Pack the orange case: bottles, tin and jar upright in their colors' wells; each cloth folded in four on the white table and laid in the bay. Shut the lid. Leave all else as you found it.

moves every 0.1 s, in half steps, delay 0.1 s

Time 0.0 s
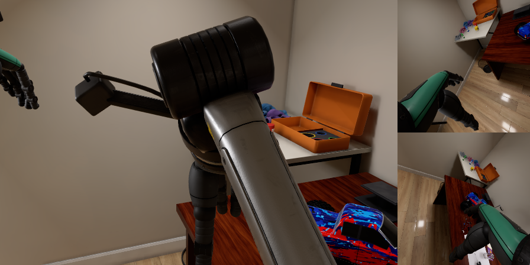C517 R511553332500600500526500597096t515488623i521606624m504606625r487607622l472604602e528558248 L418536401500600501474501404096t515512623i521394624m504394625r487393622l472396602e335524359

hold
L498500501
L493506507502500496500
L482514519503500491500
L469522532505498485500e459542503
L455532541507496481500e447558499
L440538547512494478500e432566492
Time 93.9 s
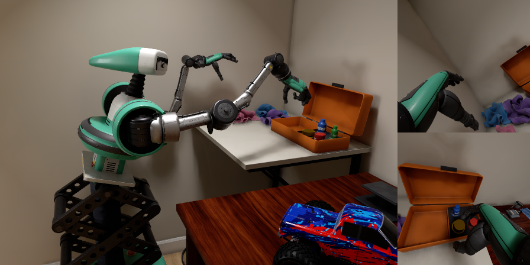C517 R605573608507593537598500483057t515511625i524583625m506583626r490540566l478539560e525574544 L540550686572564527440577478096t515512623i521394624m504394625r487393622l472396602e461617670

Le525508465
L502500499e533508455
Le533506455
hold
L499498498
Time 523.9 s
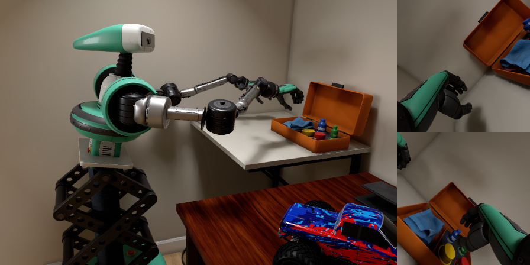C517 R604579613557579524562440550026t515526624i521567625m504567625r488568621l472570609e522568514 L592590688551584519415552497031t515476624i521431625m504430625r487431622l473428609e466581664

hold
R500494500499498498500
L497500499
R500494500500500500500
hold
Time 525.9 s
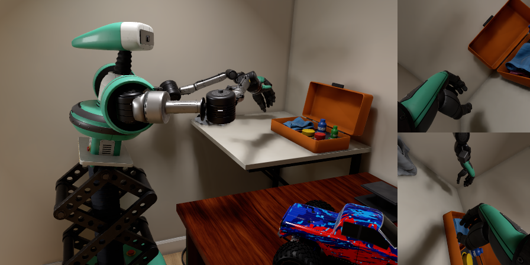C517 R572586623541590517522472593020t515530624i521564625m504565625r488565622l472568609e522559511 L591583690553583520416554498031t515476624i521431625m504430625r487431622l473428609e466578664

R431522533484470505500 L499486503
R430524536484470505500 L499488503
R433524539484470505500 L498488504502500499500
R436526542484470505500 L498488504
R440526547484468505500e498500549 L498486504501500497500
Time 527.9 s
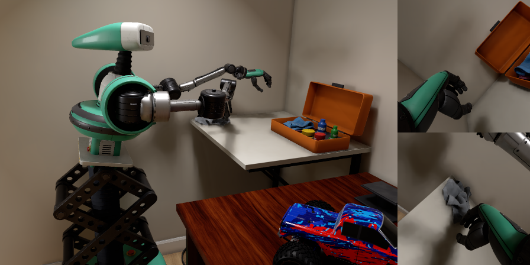C517 R533608659524596514464495593020t515529624i521564625m504565625r488565622l472567609e515565548 L591575692556580521418558499031t515476624i521431625m504430625r487431622l473428609e466575665

R492510520499492503500t500501500i500501500m500501500
R489516527501490502500t500504499i500498500m500499500e484502530
R488520529500490500500t500497501i500500501e481498536
R488520532500490500500e475502543
R486522530498490501500i500501500
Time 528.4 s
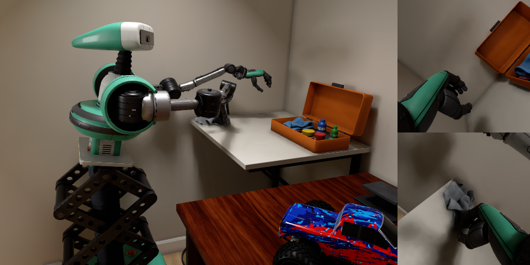C517 R530612666522596516457495590018t515531624i521564626m504564625r488564622l472567609e510566557 L591575692556580521418558499031t515476624i521431625m504430625r487431622l473428609e466575665

R489520527500494500500
R492518520
R494512513
R497506509
hold
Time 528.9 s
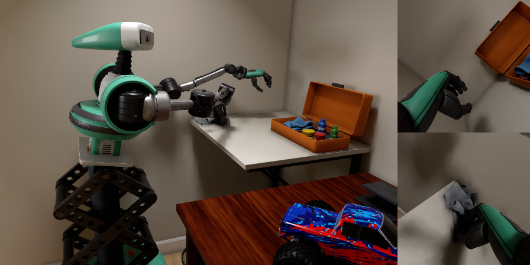C517 R528617671521596516454495589019t515530625i521564625m504564625r488564622l472567609e505568564 L591575692556580521418558499031t515476624i521431625m504430625r487431622l473428609e466575665

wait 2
R502500499
R500502500
R501506502
R501506502
R500506500
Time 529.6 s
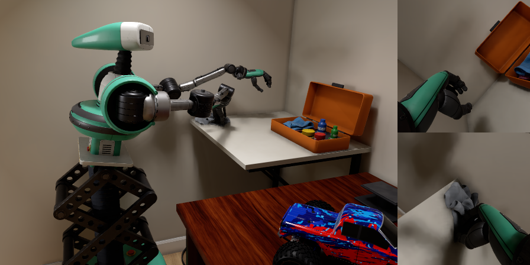C517 R528617672521596516454495589019t515530625i521564625m504564625r488564622l472567609e505569565 L591575693556580521418558499031t515476624i521431625m504430625r487431622l473428609e466575665

R500508500
Rt500499500
hold
Ri501500500
hold
Ri501500500
hold
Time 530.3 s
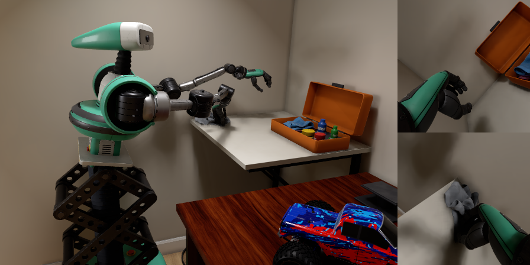C517 R528618672521596516454495589019t515530624i521564625m504564625r488564622l472567609e505569565 L590574692556580521418558499031t515476624i521431625m504430625r487431622l473428609e466575665

hold
Rt500504500i500496500m500496500r500494500l501495500
hold
Rt501505500i500496500m500496500r500494500l500495500
R502508499t501505500i500495500m500496500r500494500l500495500
Ri500495500m500496500r500494500l500495500
Rt500504500i500494500m500496500r500494500l500495500
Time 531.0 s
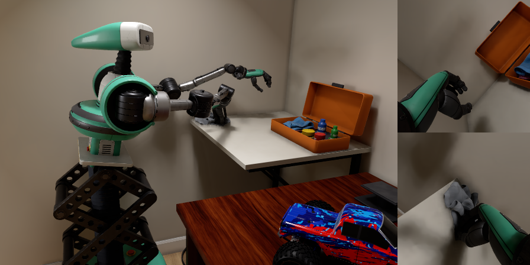C517 R528617672521596517454494589008t515536624i521561626m504558625r488555622l472559609e505569565 L590574692556580521418558499031t515476624i521431625m504430625r487431622l473428609e466575665

Rt500504500i500492499m500496500r500494499l500495500
Rt500505500i500491499m500496500r500494499l500495500
R502512496t500505500i500491499m500495500l500495500
R502510496t500505500i500492499m500495500l500495500
Rt500505500i500491498m500495500
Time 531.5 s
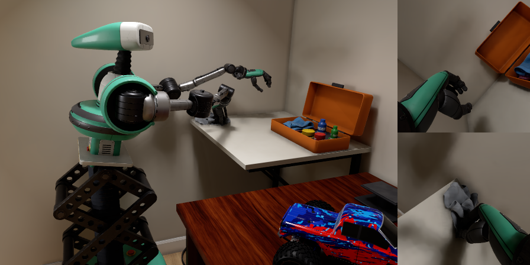C517 R528617672521596517454494589000t515542625i521554627m504551625r488547621l472551609e505569565 L590574692556580521418558499031t515476624i521431625m504430625r487431622l473428609e466575665

Rt500505500m500495500
Rt501504498m500499499
Rt501510497i499491497m500496499
Rt501513496i499490497m501496498
hold
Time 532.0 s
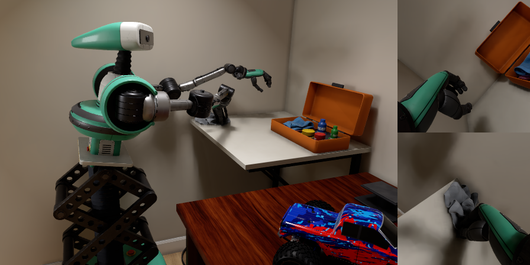C517 R528617672521596517454494589000t514543625i522550626m504549626r488547621l472549609e505569565 L590574692556580521418558499031t515476624i521431625m504430625r487431622l473428609e466575665

Ri498492497
Rt502513496m500495498
R502510499
hold
hold
R503508498
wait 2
